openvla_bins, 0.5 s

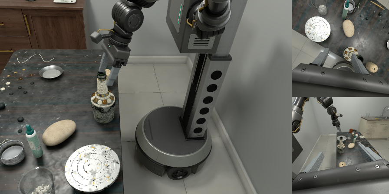R -171 -491 1067, 4 84 -54, -95 -14 -29, 110. L -133 -73 783, -38 79 48, -43 -62 66, 71. Camera 1505, 7 -75 -65

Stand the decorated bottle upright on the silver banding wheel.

128 128 128 128 128 128 255 114 104 186 126 149 143 165
